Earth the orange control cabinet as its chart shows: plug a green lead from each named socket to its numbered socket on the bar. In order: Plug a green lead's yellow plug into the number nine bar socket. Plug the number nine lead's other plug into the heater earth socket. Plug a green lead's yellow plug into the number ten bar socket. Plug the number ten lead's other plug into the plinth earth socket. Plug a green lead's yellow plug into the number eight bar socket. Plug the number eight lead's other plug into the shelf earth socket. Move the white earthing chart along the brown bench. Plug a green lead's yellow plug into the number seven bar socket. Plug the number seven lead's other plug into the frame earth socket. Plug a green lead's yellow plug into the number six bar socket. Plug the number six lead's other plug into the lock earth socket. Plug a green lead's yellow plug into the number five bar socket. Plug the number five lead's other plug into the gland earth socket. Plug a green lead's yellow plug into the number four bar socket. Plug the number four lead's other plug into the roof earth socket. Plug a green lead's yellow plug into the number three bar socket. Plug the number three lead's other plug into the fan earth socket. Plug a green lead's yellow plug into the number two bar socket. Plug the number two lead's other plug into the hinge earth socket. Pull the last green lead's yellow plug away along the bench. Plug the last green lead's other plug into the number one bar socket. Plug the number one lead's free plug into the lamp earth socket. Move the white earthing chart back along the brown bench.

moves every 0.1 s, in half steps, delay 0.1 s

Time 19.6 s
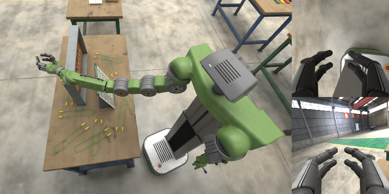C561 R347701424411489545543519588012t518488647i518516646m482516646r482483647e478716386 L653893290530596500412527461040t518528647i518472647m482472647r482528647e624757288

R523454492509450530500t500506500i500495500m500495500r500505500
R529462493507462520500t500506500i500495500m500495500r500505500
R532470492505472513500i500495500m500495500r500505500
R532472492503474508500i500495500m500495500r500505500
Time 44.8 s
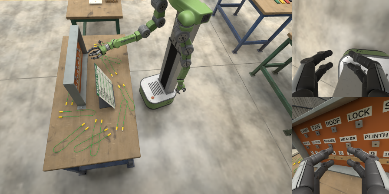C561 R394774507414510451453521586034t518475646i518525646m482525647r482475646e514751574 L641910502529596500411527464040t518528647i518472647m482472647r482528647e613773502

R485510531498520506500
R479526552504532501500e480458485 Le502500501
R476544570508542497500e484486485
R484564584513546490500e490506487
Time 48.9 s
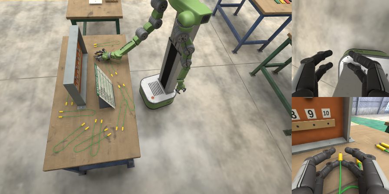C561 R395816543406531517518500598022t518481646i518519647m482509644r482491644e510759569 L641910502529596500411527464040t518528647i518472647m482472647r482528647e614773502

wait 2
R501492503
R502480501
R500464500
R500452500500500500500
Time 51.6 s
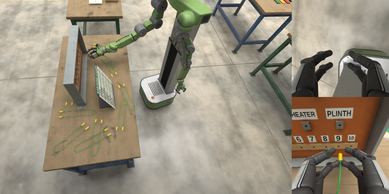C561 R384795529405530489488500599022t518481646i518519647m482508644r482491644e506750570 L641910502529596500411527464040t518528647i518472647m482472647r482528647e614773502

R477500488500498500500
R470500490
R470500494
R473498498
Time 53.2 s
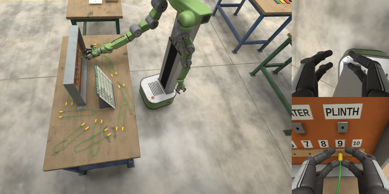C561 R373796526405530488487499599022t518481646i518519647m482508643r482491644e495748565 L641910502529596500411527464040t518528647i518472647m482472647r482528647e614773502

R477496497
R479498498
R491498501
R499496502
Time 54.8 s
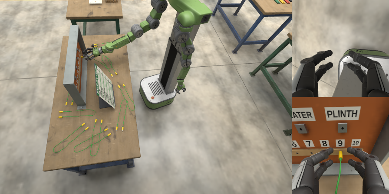C561 R377795526405530488487500599034t518475646i518525647m482527647r482473647e501751568 L641910502529596500411527464040t518528647i518472647m482472647r482528647e613773502

R550486509e546502519
R540488507e537502515
R528488505e526500510
Re513502505
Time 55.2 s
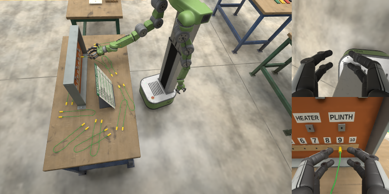C561 R387792528405530488487500599034t518475646i518525647m482526647r482475647e509751571 L641910502529596500411527464040t518528647i518472647m482472647r482528647e613773502

R502498501500500500500
R500500500
hold
R507498503
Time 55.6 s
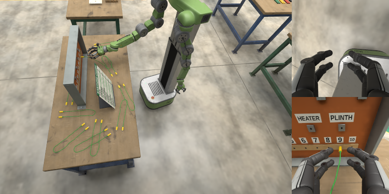C561 R386792527405530488487500599034t518475646i518525647m482526647r482475647e510751571 L641910502529596500411527464040t518528647i518472647m482472647r482528647e613773502

R530498510500502500500
R551500523498508499500
R554510554500526496500
R542518584500542494500
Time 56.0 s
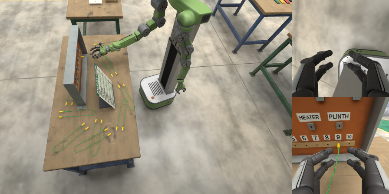C561 R395793533405532495495500600034t518475646i518525647m482526647r482475647e517752575 L641910502529596500411527464040t518528647i518472647m482472647r482528647e613773502

R527536593499550497500
R517548587500550500500
R508544570501540503500
R501528552502528505500
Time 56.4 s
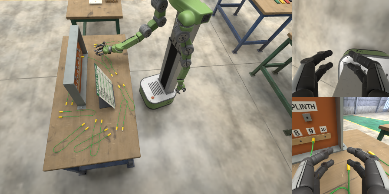C561 R399802553409532527529500596034t518475646i518525647m482525647r482475647e518756574 L641910502529596500411527464040t518528647i518472647m482472647r482528647e613773502

R501514529501516503500
R502504512
hold
hold
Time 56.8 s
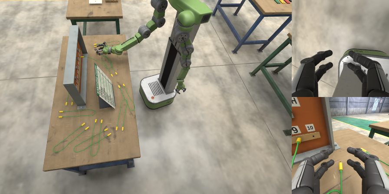C561 R399803556410531531533500594034t518475646i518525647m482525647r482475647e517757574 L641910502529596500411527464040t518528647i518472647m482472647r482528647e613773502

R500512500t500502500i500497500m500497500r500504500
R500524500502498501500t500505500i500495500m500494500r500506500
R502536501501496503500i500495500
R501540503499496502500t500501500i500498499m500498499r500503499
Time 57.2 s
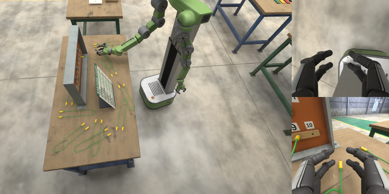C561 R399808555410530531532500595026t518479646i518521647m482521647r482480647e516758573 L641910502529596500411527464040t518528647i518472647m482472647r482528647e613773502

R501536503500496500500t500507498i500489497m500489497r500512496
R502530501t500502500i500499500m500499500r500501500
R502522501t500504499i500494498m500494498r500506498
R502514501t500498501i500504501m500504501r500495501
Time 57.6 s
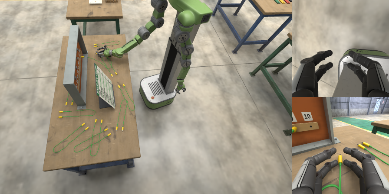C561 R399815556409530529531500595017t518483646i518516645m482516645r482485645e515761573 L641910502529596500411527464040t518528647i518472647m482472647r482528647e613773502

R500506500i500503501m500503501r500496501
hold
R501500503
hold
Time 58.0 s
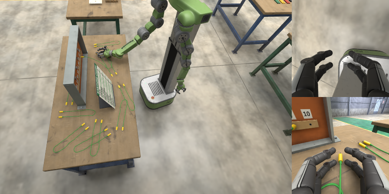C561 R399816555409530529531500595021t518481646i518519646m482518646r482482646e514761573 L641910502529596500411527464040t518528647i518472647m482472647r482528647e613773502

Rm500491500r500509500
Rm500483493r500517493
Rm500483493r500517493
Rm500484492r500516492
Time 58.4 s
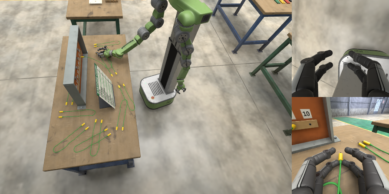C561 R399816556409530529531500595021t518481646i518519646m482509644r482491644e515761573 L641910502529596500411527464040t518528647i518472647m482472647r482528647e613773502

Rm500484492r500516492
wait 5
R500492500
R502480501
R502464501
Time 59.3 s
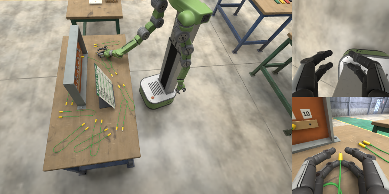C561 R399815556409530529531500595021t518481646i518519646m482509644r482491644e515760573 L641910502529596500411527464040t518528647i518472647m482472647r482528647e613773502

R500454500
R500454500
R502464501
R500480500
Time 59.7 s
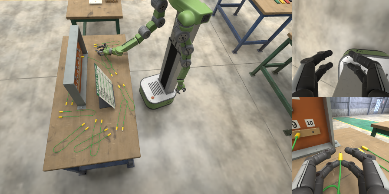C561 R400805556409531529530500595021t518481646i518519646m482509644r482491644e518758575 L641910502529596500411527464040t518528647i518472647m482472647r482528647e613773502

hold
hold
hold
R503484475499494502500
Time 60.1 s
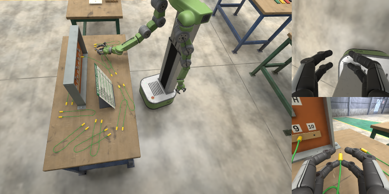C561 R399805555409531529531500595021t518481646i518519646m482509644r482491644e518758574 L641910502529596500411527464040t518528647i518472647m482472647r482528647e613773502

R505466446499486502500
R506446416501478503500
R507436397501472503500
R511430386499470502500
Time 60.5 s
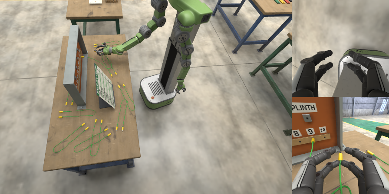C561 R400796542406529518519500598021t518481646i518519646m482509644r482491644e519755572 L641910502529596500411527464040t518528647i518472647m482472647r482528647e613773502

R514430385500470500500
R511430386499468502500
R501434390499470502500
R468446407499476502500
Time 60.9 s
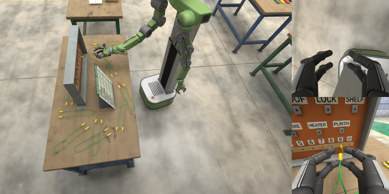C561 R402780514404528495495500600021t518481646i518519646m482509644r482491644e518749568 L641910502529596500411527464040t518528647i518472647m482472647r482528647e613773502

R437460427499482502500
R430480459500490500500
R443492481
R467498497
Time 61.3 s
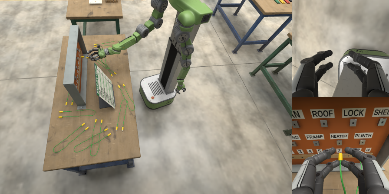C561 R391775503405527488487499599021t518481646i518519646m482509644r482491644e507744559 L641910502530596500411527464040t518528647i518472647m482472647r482528647e613773502

R490498504498498499500
hold
hold
hold
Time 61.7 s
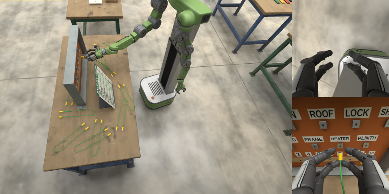C561 R388774502405527487486500599021t518481646i518519646m482509644r482491644e506743559 L641910502529596500411527464040t518528647i518472647m482472647r482528647e613773502

hold
hold
R499502502
hold
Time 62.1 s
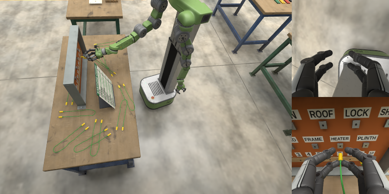C561 R388775502405527487486500599021t518481646i518519646m482509644r482491644e506743559 L641910502529596500411527464040t518528647i518472647m482472647r482528647e613773502

hold
hold
hold
R488500497501500503500
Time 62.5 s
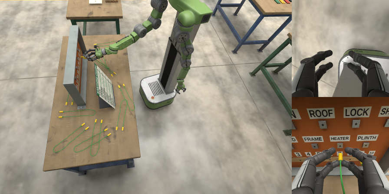C561 R388775502405527487486500599021t518481646i518519646m482509644r482491644e506743559 L641910502529596500411527464040t518528647i518472647m482472647r482528647e613773502

R474500494500500504500
R467500495
R467500497
R470498499
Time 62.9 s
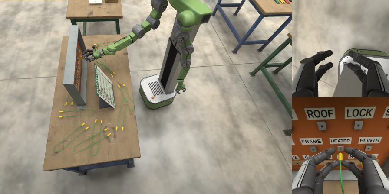C561 R381775501404525487486500599021t518481646i518519646m482509644r482491644e500743556 L641910502529596500411527464040t518528647i518472647m482472647r482528647e613773502

R478498500e481502493
R485498500e486508497
R489498500e490506498
hold
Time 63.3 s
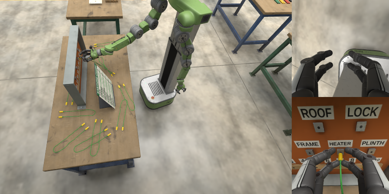C561 R377775501404526487486500599021t518481646i518519646m482509644r482491644e497743555 L641910502529596500411527464040t518528647i518472647m482472647r482528647e614773502

hold
hold
hold
hold
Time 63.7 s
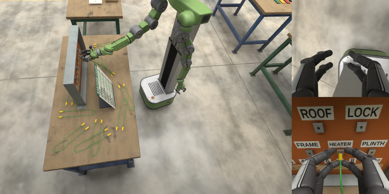C561 R377775501404526487486500599021t518481646i518519646m482509644r482491644e497743555 L641910502529596500411527464040t518528647i518472647m482472647r482528647e614773502

hold
R491498501
R486498498
R481496499
R478498500
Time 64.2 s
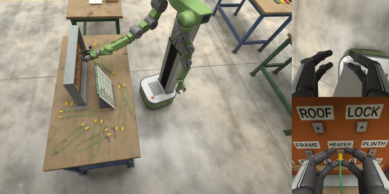C561 R376775500404526487486500599021t518481646i518519646m482509643r482491644e495742554 L641910502529596500411527464040t518528647i518472647m482472647r482528647e614773502

R477498499
R478500500
R491496501
R499496504
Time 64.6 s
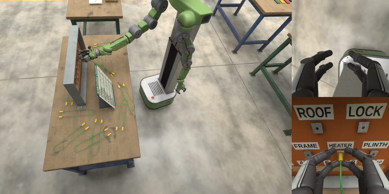C561 R375775500404527487486500599021t518481646i518519646m482509643r482491643e494742553 L641910502529596500411527464040t518528647i518472647m482472647r482528647e614773502

R506496502
R509496504
R509496504
hold
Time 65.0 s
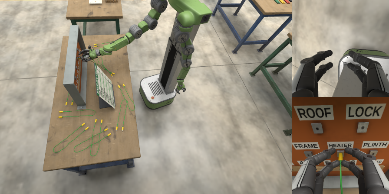C561 R375775500404526487486500599021t518481646i518519646m482509644r482491644e496743554 L640910502530596500411527464040t518528647i518472647m482472647r482528647e614773502

hold
R506498502t500495500i500505500m500517503r500483503
Rt500494500i500506500m500522503r500478503
R508498501m500524503r500476503
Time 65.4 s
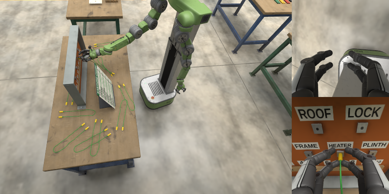C561 R376775500404525487486500599026t518478646i518521646m482514645r482486645e496743554 L641910502530596500411527464040t518528647i518472647m482472647r482528647e614773502

R514498503m500508501r500492501
R526494506m500499500r500502500
R540492507m500495500
R548488509
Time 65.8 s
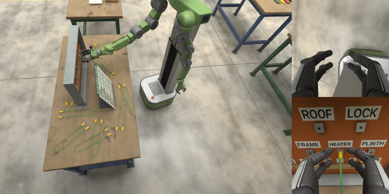C561 R380774501404526487486500599033t518475646i518525646m482528647r482472647e501744557 L641910502529596500411527464040t518528647i518472647m482472647r482528647e614773502

R550486509
R540486507
R528490505r500501500
R514494503500500500500
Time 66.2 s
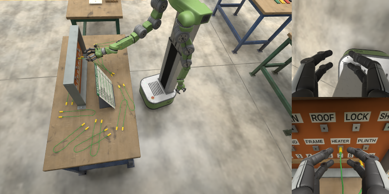C561 R389772502404526486486500599033t518475646i518525646m482525647r482474647e508746560 L641910502529596500411527464040t518528647i518472647m482472647r482528647e614773502

hold
hold
R530500506501500498500
R566504507500500494500
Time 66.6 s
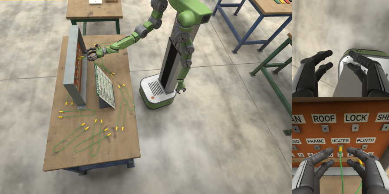C561 R390772502404526486486500599033t518475646i518525646m482525647r482475647e510746561 L641910502530596500411527464040t518528647i518472647m482472647r482528647e614773502

R597514506501500481500
R611520502505502467500
R611530497507502455500
R604536494508502449500e529488507
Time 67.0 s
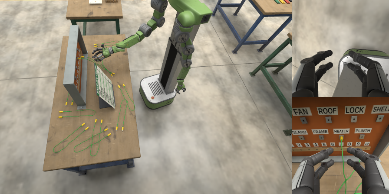C561 R411775503410542487486500599033t518475646i518525646m482525647r482475647e522743567 L641910502529596500411527464040t518528647i518472647m482472647r482528647e614773502

R594538492508500449500e517506500 Le496500499
R585536491507500451500e509504495
R568528493505500461500e501494492
R547520495502500473500e499496493
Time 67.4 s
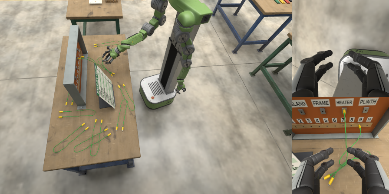C561 R431784501429570490486500599033t518475646i518525646m482525647r482475647e524744567 L641910502529596500411527464040t518528647i518472647m482472647r482528647e614773502

R526510500502500486500e498498495
Re497500497
hold
R499500502501500498500
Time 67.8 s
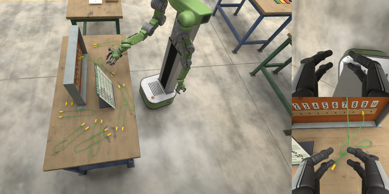C561 R436786501436576491486501599033t518475646i518525646m482525647r482475647e524744566 L641910502529596500411527464040t518528647i518472647m482472647r482528647e614773502

hold
hold
R524494499497496512500
R552486495496488526500e554538543
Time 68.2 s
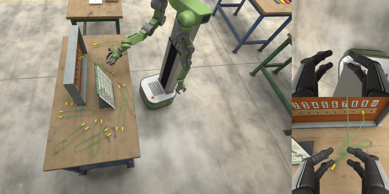C561 R436786501436576491486500599033t518475646i518525646m482525647r482475647e526745568 L641910502529596500411527464040t518528647i518472647m482472647r482528647e614773502

R581478496492482542500e574550568
R598474496489480549500e577548587 Le496500500
R598474496487478549500
R585478498487480542500
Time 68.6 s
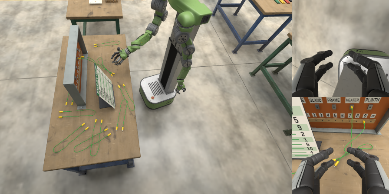C561 R453780499418553477473500596033t518475646i518525646m482525647r482475647e541754584 L641910502529596500411527464040t518528647i518472647m482472647r482528647e614773502

R566484496488484534500
R549488496490488526500
R525494497494494515500
hold
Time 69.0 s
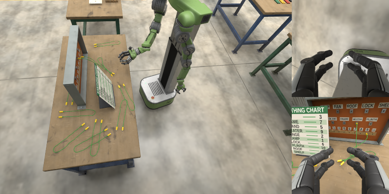C561 R466777498412532465463500593033t518475646i518525646m482525647r482475647e545757593 L641910502529596500411527464040t518528647i518472647m482472647r482528647e614773502

hold
R500500500
B501500499
B507502495
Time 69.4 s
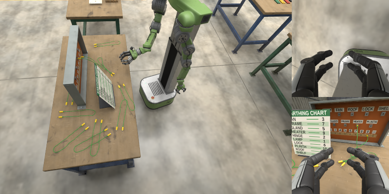C561 R466776498412531465463500593033t518475646i518525646m482525647r482475647e545757593 L641910502529596500411527464040t518528647i518472647m482472647r482528647e614773502

B519506487
B532509478
B544512470
B553514464
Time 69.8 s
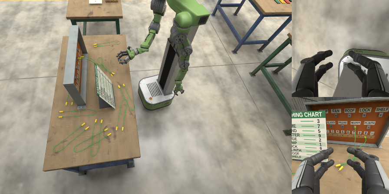C561 R454776498410530470469500595033t518475646i518525646m482525647r482475647e537757588 L628910492529596498409527469040t518528647i518472647m482472647r482528647e601773493

B559516460
B559516459
B558515460
B552514464
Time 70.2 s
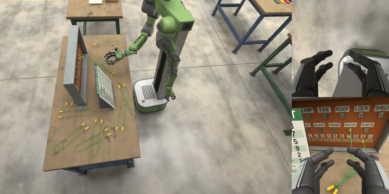C561 R426777497407531481480500598033t518475646i518525646m482525647r482475647e521757578 L599910471529596495406528480040t518528647i518472647m482472647r482528647e572773476

B544512469
B533509477
B520505486
B508502494
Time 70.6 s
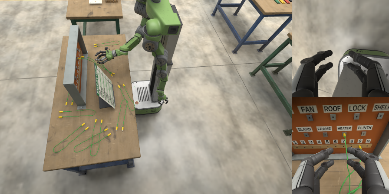C561 R409777500406531488487500599033t518475646i518525646m482525647r482475647e511757573 L580910461529595493405528487040t518528647i518472647m482472647r482528647e554773467

hold
hold
hold
hold
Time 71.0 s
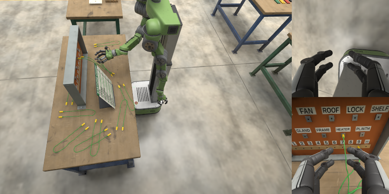C561 R411776501406531488487500599033t518475646i518525646m482525647r482475647e510757573 L581910461528596492405527487040t518528647i518472647m482472647r482528647e554773467

hold
R493518489510488503500
R495532477517476508500
R493542461524462515500
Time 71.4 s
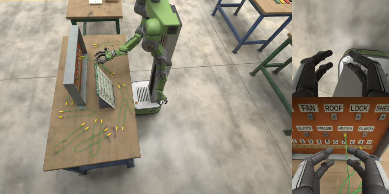C561 R409780498406529482479493598033t518475646i518525646m482525647r482475647e511758573 L580910461528596492405527487040t518528647i518472647m482472647r482528647e554773467

R488542450525450521500
R485536444523444523500
R485524444519442523500
R489512446513442522500
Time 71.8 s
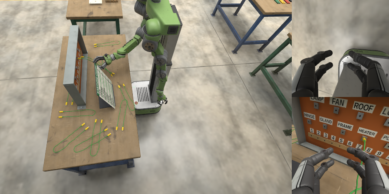C561 R407787485414520452448472581033t518475646i518525646m482525647r482475647e510760572 L580910461528596492405527487040t518528647i518472647m482472647r482528647e554773467

R492500453509442521500
R499492462508442519500e467436474
R506490472506442515500e461444475 Le502500500
R512496483509442507500e460466481
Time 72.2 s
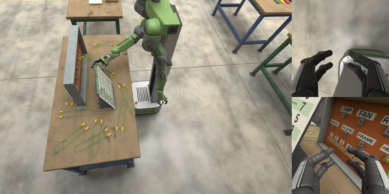C561 R407785476438513423426458552033t518475646i518525646m482525647r482475647e504751567 L580910461528596492405527487040t518528647i518472647m482472647r482528647e553773467

R515504494512442502500e459490487
R521510509515442496500e459504491
R527520522517442492500e457510492
R536530533520444484500e451502492 Le496500501
